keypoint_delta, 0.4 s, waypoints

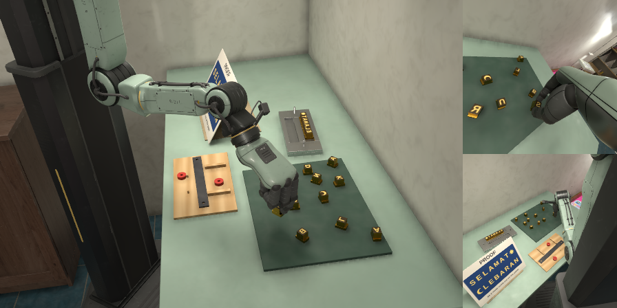R 52 676 778, 1 100 -1, 66 -1 -75, 4, tips 19 39 149, 21 72 150, 8 52 79, -14 49 70. Base. Camera 757, -5 56 83, 100 8 0

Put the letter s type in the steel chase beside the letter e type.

R549492590506501492505500505t501510497i501491498m500501498r500503497 B500500500
